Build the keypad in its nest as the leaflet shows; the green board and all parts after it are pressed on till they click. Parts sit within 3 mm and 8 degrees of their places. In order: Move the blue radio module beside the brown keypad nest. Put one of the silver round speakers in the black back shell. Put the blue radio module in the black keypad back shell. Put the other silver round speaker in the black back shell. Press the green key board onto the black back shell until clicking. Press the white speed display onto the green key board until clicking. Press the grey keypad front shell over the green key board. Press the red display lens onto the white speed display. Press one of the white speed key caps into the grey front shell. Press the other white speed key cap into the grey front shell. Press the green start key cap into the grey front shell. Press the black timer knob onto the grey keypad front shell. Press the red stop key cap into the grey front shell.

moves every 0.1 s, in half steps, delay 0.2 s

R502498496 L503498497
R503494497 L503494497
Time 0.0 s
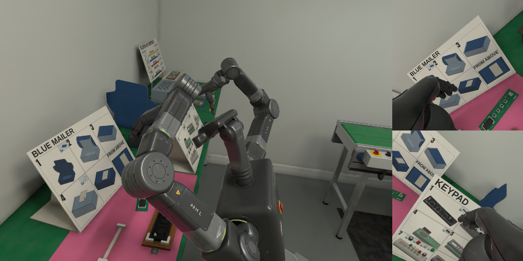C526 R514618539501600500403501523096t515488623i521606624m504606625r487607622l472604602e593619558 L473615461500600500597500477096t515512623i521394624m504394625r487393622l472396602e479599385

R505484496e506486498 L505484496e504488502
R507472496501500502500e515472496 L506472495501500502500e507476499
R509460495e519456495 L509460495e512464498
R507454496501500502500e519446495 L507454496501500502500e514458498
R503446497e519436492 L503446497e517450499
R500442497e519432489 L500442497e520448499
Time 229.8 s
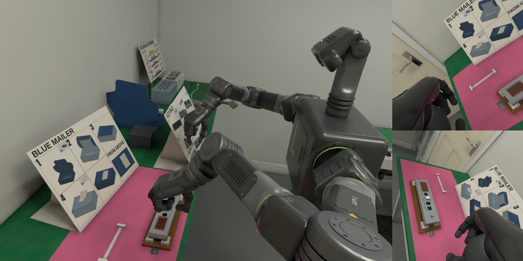C526 R511628491500600500420500440017t515524624i515569625m507544574r490540566l478539559e581604562 L493625386499600500599501483014t517473607i517433608m506457574r490460566l479461560e547571308

hold
hold
hold
hold
R500500500
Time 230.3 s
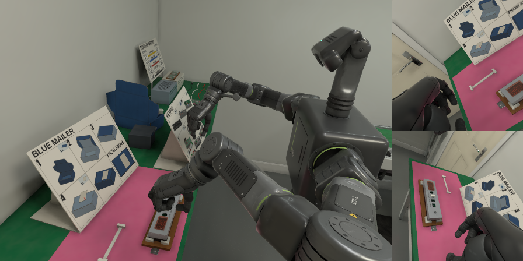C526 R513626494500600500424500435017t515524624i515569625m507544574r490540566l478539559e583603563 L493625386499600500599501483014t517473607i517433608m506457574r490460566l479461560e547571308

R498502500
hold
hold
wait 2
B500497499
B501492498
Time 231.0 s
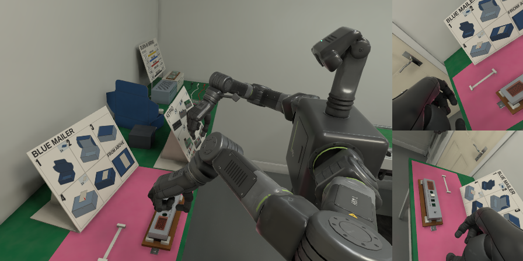C526 R512626494500600500424500435017t515524624i515569625m507544574r490540566l478539559e582603563 L493625386499600500599501483014t517473607i517433608m506457574r490460566l479461560e547571308

B501486496
B501480493
R501500508500500500500 B501474491
B502468490
B503462489
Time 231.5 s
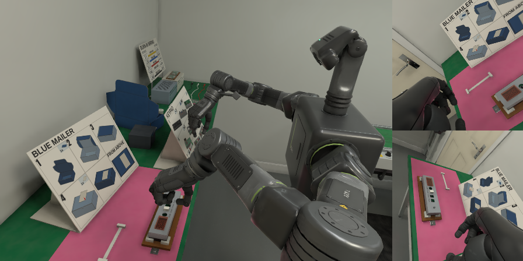C526 R514626503500600500422500437017t515524624i515569625m507544574r490540566l478539559e586603571 L493625396499600500598501481014t517473607i517433608m506457574r490460566l479461560e546570317

B503457487
B503452485
B503448483
B503443482
B503441481
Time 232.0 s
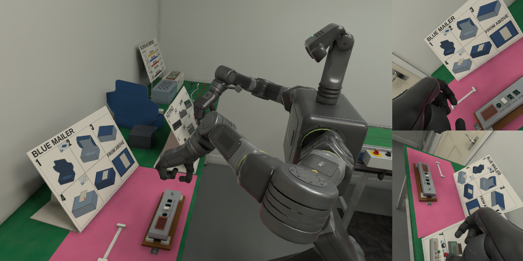C526 R522626534501600500419501441017t515524624i515569625m507544574r490540566l478539559e595603594 L494625427499600500597501476014t517473607i517433608m506457574r490460566l479461560e543571343

B503436480
B503434479
B503430478
B504430478
B504429478
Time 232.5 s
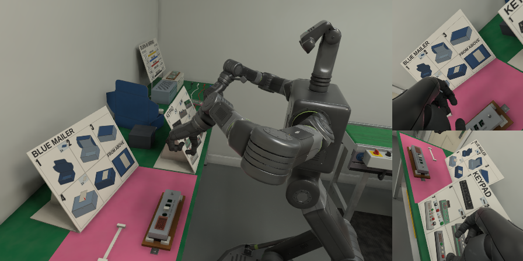C526 R533626568501600500415501447017t515524624i515569625m507544574r490540566l478539559e612603627 L498625464499600500595501469014t517473607i517433608m506457574r490460566l479461560e542571380

B504427477
B503427477
B504426477
B504427477
B504428477
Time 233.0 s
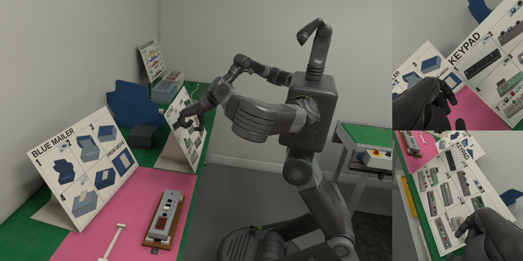C526 R551626615500600500411500454017t515524624i515569625m507544574r490540566l478539559e633603663 L508625514499600500592501461014t517473607i517433608m506457574r490460566l479461560e543571422

B503430478
B503431478
B503435479
B503438480
B503441482
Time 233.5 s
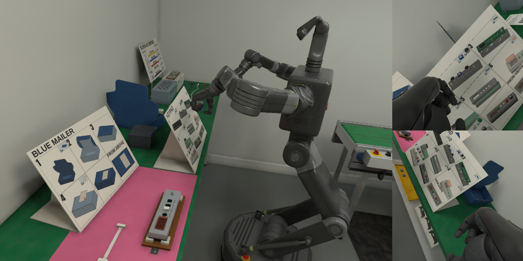C526 R571626654500600500408500462017t515524624i515569625m507544574r490540566l478539559e656603695 L519625556499600500589501454014t517473607i517433608m506457574r490460566l479461560e547571462

B503444483
B503449484
B503454485
B503459487
B502465489
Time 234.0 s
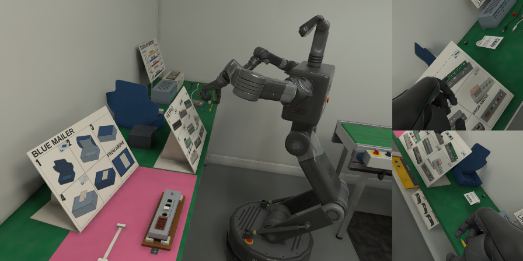C526 R588626682500600500406500467017t515524624i515569625m507544574r490540566l478539559e676603719 L530625588499600500586501449014t517473607i517433608m506457574r490460566l479461560e553571493

B502470491
B502475492
B501481494
B501487496
hold
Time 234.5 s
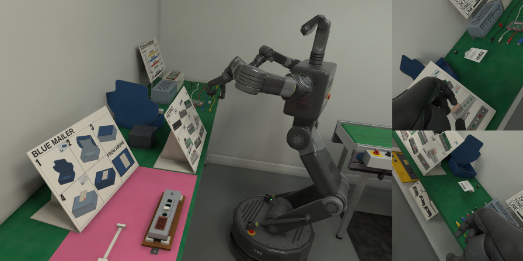C526 R596626695500600500405500470017t515524624i515569625m507544574r490540566l478539559e686603731 L536625602499600500585501447014t517473607i517433608m506457574r490460566l479461560e557571509

B503497498
B510496496
B521491492
B533486488
B543482484
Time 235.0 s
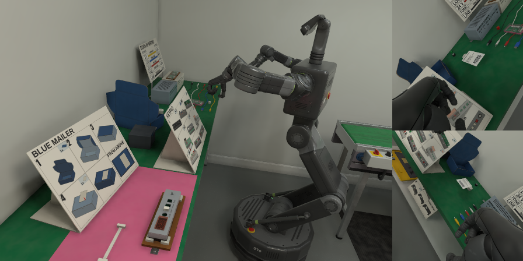C526 R596625698500600501404500471017t515524624i515569625m507544574r490540566l478539559e687603735 L535624607499600501584501445014t517473607i517433608m506457574r490460566l479461560e554571515

B551478481
B557475479
B561474477
B564473476
B564473476
